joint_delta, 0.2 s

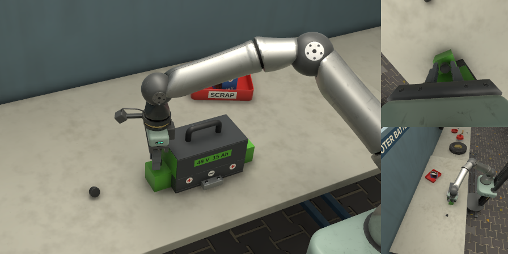R joints -18 54 51 76 -43 69 -2, 469 450 923, 0 0 -100, 96 -28 0, 30. Torso joints 494. Camera -519 916 1918, 68 -39 -63, -45 -89 6

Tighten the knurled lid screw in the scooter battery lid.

R520522550503456520235509
